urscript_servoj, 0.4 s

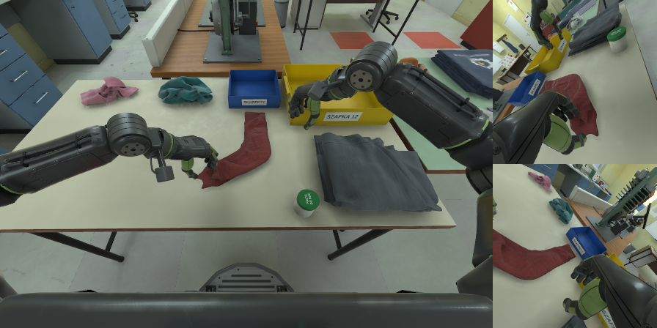R joints 71 47 -61 106 67 -73 24, 525 -157 140, 0 1 -100, 86 50 1, 40, tips 15 19 124, 21 74 125, 4 74 125, -13 75 122, -28 77 109. L joints 63 57 -71 126 68 -58 13, 400 124 60, 0 -1 -100, -58 81 -1, 36, tips 15 -21 125, 21 -72 126, 4 -72 125, -12 -73 122, -27 -75 109. Torso joints 336. Base. Head 0 54. Camera 95 0 515, 59 0 -81, 0 -100 0
servoj([1.2432, 0.8221, -1.0635, 1.8460, 1.1686, -1.2743, 0.4196]) # right
rq_move(149) # right
set_thumb([0.015, 0.019, 0.124]) # right
set_index([0.021, 0.074, 0.125]) # right
set_middle([0.004, 0.074, 0.125]) # right
set_ring([-0.013, 0.075, 0.122]) # right
set_little([-0.028, 0.077, 0.109]) # right
servoj([1.1001, 1.0027, -1.2396, 2.1957, 1.1893, -1.0131, 0.2269]) # left
rq_move(160) # left
set_thumb([0.015, -0.021, 0.125]) # left
set_index([0.021, -0.072, 0.126]) # left
set_middle([0.004, -0.072, 0.125]) # left
set_ring([-0.012, -0.073, 0.122]) # left
set_little([-0.027, -0.075, 0.109]) # left
set_torso([0.336])
set_base([0.000, 0.000, 0.0000])
set_head([0.0009, 0.9434])

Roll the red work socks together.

rq_move(148) # right
set_index([0.021, 0.075, 0.125]) # right
set_middle([0.004, 0.075, 0.125]) # right
set_ring([-0.013, 0.075, 0.121]) # right
servoj([1.0727, 0.9944, -1.2519, 2.1781, 1.1597, -0.9894, 0.2196]) # left
set_little([-0.027, -0.074, 0.109]) # left
set_base([0.000, 0.000, 0.0001])
